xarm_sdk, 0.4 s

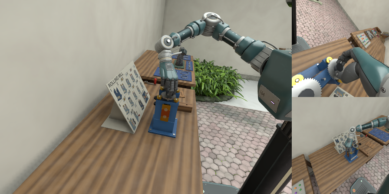R 480 -83 1010, 0 0 -100, -37 93 0, 21, tips 16 29 124, 25 65 125, 5 65 125, -10 43 56, -22 42 50. Base. Camera 533 618 1362, 7 -87 -49, -99 -12 8
arm.set_servo_cartesian([480.4, -82.8, 1010.0, -180.0, 0.0, -158.1])
arm.set_gripper_position(183)
arm.move_thumb(15.6, 29.4, 123.7)
arm.move_index(24.5, 65.1, 124.9)
arm.move_middle(4.9, 65.2, 124.5)
arm.move_ring(-10.0, 42.6, 55.7)
arm.move_little(-21.8, 41.6, 50.5)
base.move(0.0, 0.0, 0.0)

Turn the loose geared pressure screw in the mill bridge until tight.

arm.set_servo_cartesian([480.2, -81.9, 1010.3, -180.4, 0.3, -176.3])
arm.set_gripper_position(55)
arm.move_thumb(18.8, 64.5, 107.7)
arm.move_index(20.5, 46.1, 117.9)
arm.move_middle(5.9, 49.2, 117.5)
arm.move_ring(-10.2, 42.8, 55.5)
arm.move_little(-21.1, 40.8, 51.2)
base.move(-0.1, 0.0, 0.0)
